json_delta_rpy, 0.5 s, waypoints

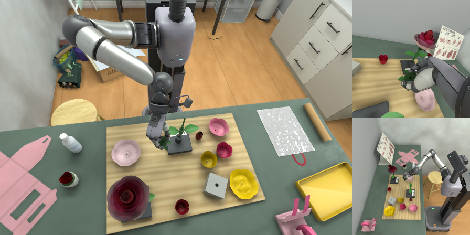R 544 -121 1145, 27 30 -91, 74 -67 0, 12, tips 13 22 104, 13 57 105, 5 37 57, -8 35 51. Base. Camera 761 -179 1713, -47 18 -86, 18 98 10

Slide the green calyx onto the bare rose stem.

{"arm": {"position": {"x": -40.1, "y": 48.8, "z": 57.9}, "rotation": {"roll": 0.0, "pitch": 0.4, "yaw": -22.5}, "grip": 0.00, "thumb": {"thumb_x": 0.2, "thumb_y": 4.8, "thumb_z": -1.0}, "index": {"index_x": 0.5, "index_y": -4.9, "index_z": -1.0}, "middle": {"middle_x": 0.0, "middle_y": 0.0, "middle_z": -0.1}, "ring": {"ring_x": 0.0, "ring_y": -0.5, "ring_z": 0.3}}}
